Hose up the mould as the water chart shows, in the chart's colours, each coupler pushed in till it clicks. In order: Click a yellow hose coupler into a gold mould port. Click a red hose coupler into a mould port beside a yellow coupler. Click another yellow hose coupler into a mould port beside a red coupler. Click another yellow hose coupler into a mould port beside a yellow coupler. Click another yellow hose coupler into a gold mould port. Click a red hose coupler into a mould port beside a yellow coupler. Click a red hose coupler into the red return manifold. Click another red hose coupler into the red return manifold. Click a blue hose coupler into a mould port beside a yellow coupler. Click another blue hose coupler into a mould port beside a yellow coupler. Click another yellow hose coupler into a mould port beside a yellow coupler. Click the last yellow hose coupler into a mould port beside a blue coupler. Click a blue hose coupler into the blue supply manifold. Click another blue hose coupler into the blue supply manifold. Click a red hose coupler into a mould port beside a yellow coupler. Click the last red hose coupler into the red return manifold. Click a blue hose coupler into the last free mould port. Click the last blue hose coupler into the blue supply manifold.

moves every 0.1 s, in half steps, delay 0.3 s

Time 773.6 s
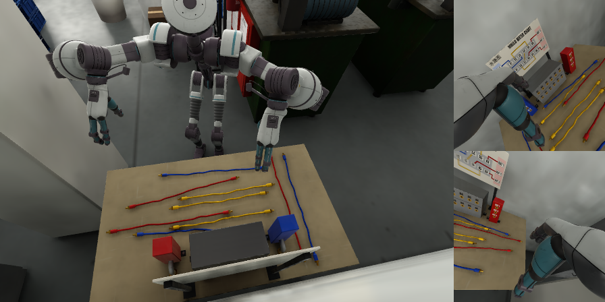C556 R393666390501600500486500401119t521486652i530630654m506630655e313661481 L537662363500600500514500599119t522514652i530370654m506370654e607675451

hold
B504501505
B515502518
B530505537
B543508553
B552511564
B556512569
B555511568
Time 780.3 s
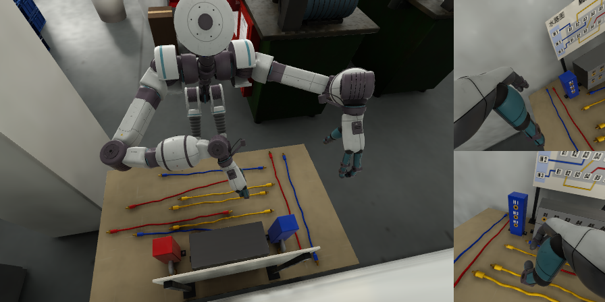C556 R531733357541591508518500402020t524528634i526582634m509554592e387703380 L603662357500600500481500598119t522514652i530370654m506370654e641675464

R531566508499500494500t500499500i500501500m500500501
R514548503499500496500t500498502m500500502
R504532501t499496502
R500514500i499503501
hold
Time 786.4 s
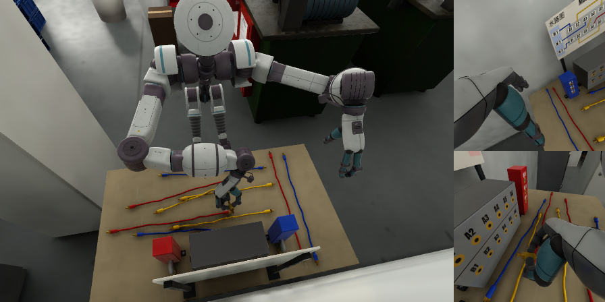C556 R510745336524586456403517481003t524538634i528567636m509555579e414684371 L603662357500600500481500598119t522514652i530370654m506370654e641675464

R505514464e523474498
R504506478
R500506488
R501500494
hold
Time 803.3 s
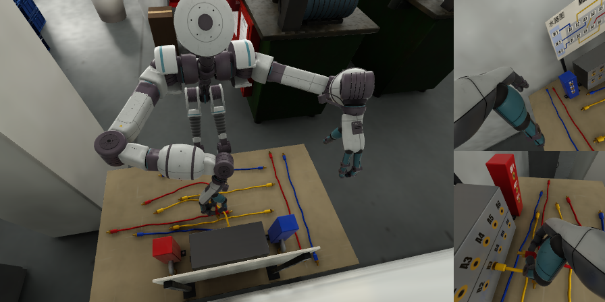C556 R496744328537582457408537491003t524541633i528570635m509556578e393681375 L603662357500600500481500598119t522514652i530370654m506370654e641676464

R504506478
R502502488
Rt503516492i502485491m500500499
Rt503512495i502489494m500500498
Rt502509496i497492495
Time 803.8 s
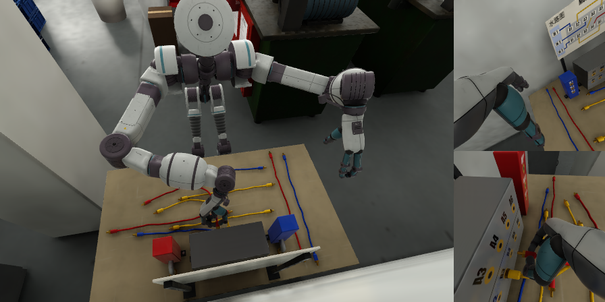C556 R497749319536582457407537493003t524541633i528570635m509556578e396684374 L603662357500600500481500598119t522514652i530370654m506370654e641676464

Rt504509496i494492496m501500500
Ri499492496m500500501
hold
hold
hold
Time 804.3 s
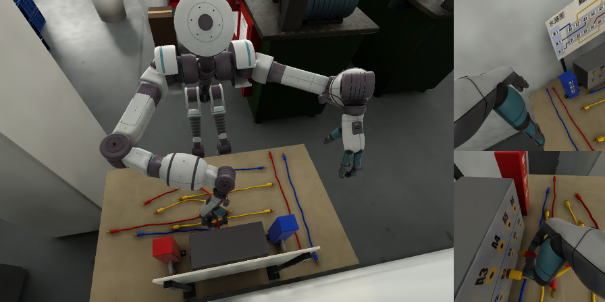C556 R497749318537582456407537492003t525540633i527570635m509556577e396684374 L603662357500600500481500598119t522514652i530370654m506370654e641676464

R507502495502492500500
R512504492506488501500
R510504492506490501500
R505500493
R501500492
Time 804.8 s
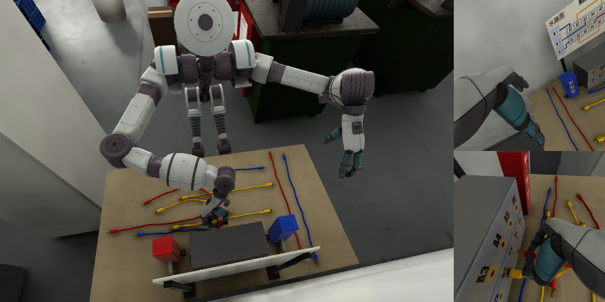C556 R498749317538583458408537490003t526540633i527571635m509556578e397684374 L603662357500600500481500598119t522514652i530370654m506370654e641676464

R500500492
R501502494
R501502496
R501504496
R499504496
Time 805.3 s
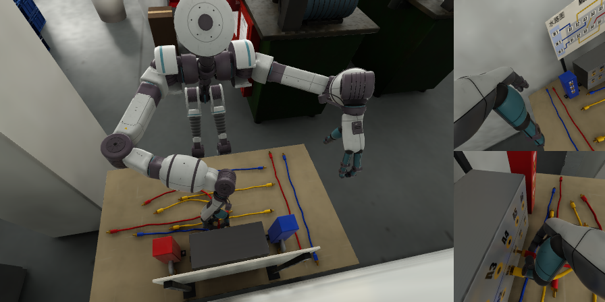C556 R499750316539584461408537488003t526540633i527571635m509556578e398684373 L603662357500600500481500598119t522514652i530370654m506370654e641676464

R501502496
R501498496
R501498494
R501498494
Rt501511495i502489494m500499501
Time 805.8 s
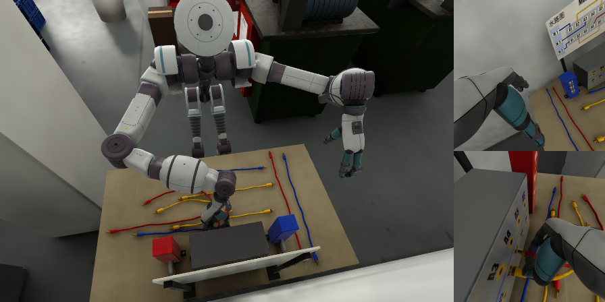C556 R499750315539584461408537488003t526540633i527571635m509556578e398684373 L603662357500600500481500598119t522514652i530370654m506370654e641676464

R501498496t501513495i502488493
Rt502515494i503486492
Rt502517493i503484491
R501500496t503519491i504481489
R501500494i502481488
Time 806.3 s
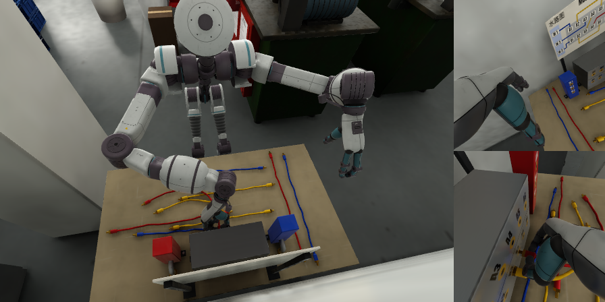C556 R499750314539584461408537488002t525541633i527571635m509555579e398684373 L603662357500600500481500598119t522514652i530370654m506370654e641676464

R504498491i501480487
R504498491i503481488
R503498486
R503500484
R504498480
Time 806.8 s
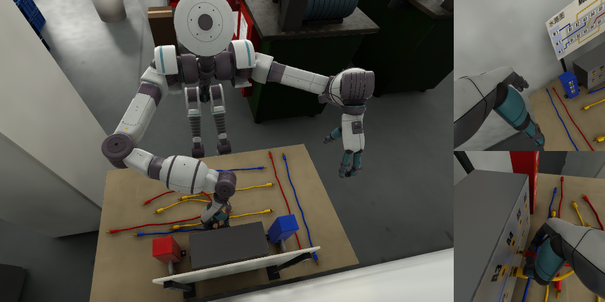C556 R499750314539584461408537488001t525542633i528571635m509555579e398684373 L603662358500600500481500598119t522514652i530370654m506370654e641676464

R504496478
R504494478
R504498478t504518491
R503502484
R503506484
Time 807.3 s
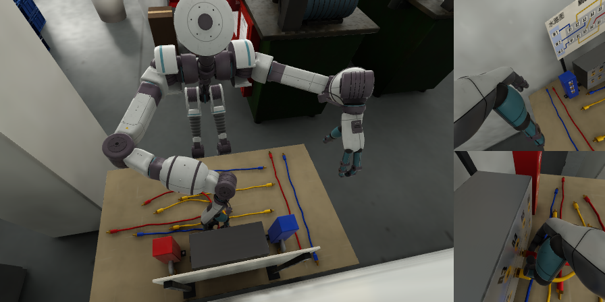C556 R500749312539584461408537488001t523542632i527571635m509555579e399684373 L603661358500600500481500598119t522514652i530370654m506370654e641676464

R503508484
hold
R505508485
R507504485
R505500487
R504500491
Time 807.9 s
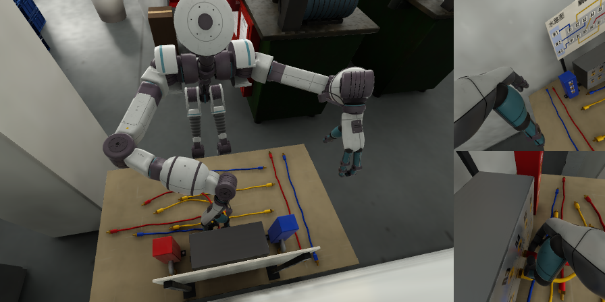C556 R500750311539583461408537488001t522541632i527571635m509555579e400684373 L603661358500600500481500598119t522514652i530370654m506370654e641676464

R501502496
R502502500
R502502502
hold
hold
hold
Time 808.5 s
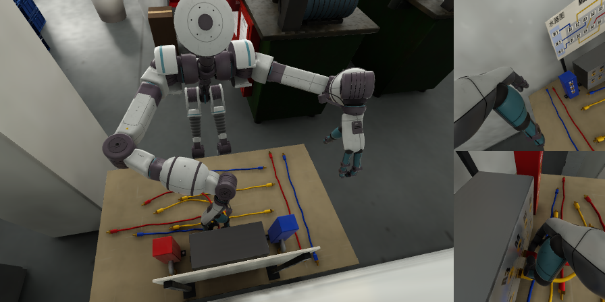C556 R500750311539583461408537488001t523541632i528571635m509555579e399684373 L603662357500600500481500598119t522514652i530370654m506370654e641676464

hold
L502502498498500498500
L505504495497502495500
L507508493496504491500
L510512490492504488500e507500518
L512516488491506484500e510500524
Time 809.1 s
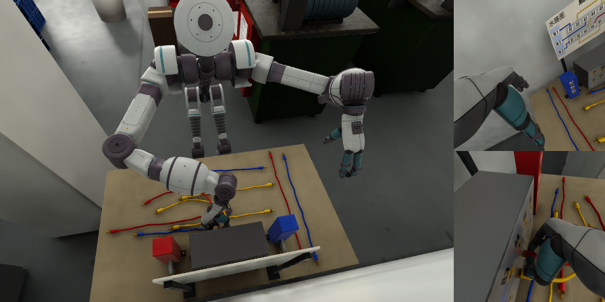C556 R500750311539584461408537488001t523541632i528571635m509555579e399684373 L603662357501600499481501598119t522514652i530370654m506370654e641676464

L517516487490508480500e510502524
L517520483486512475500e508508522
L520522481485514473500e510504530
L519524483484516468500
L519522485483518462500
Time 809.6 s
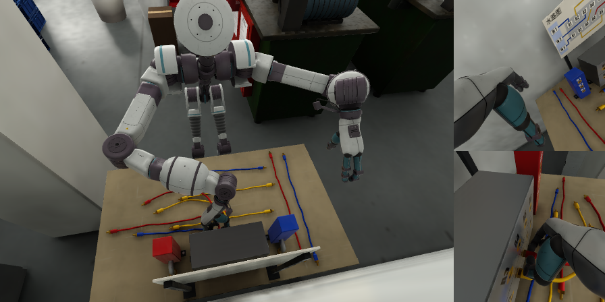C556 R500750311539584461408537488001t523541632i528571635m509555579e399684373 L607665354514599492487510599119t522514652i530370654m506370654e642676467

L517524485482520458500e513508541
L513524486482524454500e512504543
L508524489481528450500e513506549
L502518490480532443500e511502549
L498504491479532439500e511502549
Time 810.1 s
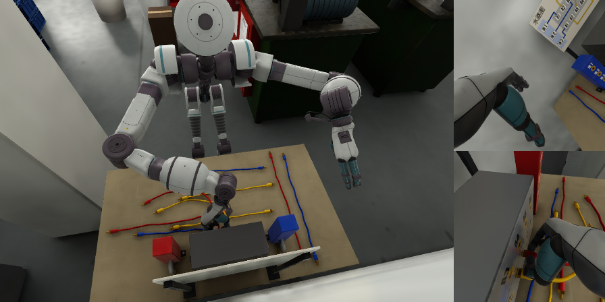C556 R500750311539584461408537488001t523541632i528571635m509555579e399683373 L613670349542587474508525596119t522514652i530370654m506370654e645678475

L494484491477532437500e508500542
Rt502519491 L488466490475530436500e506502534
L484440489470528435500e505500529
L476420487465528436500e505496527
L464404485462530442500e503494517
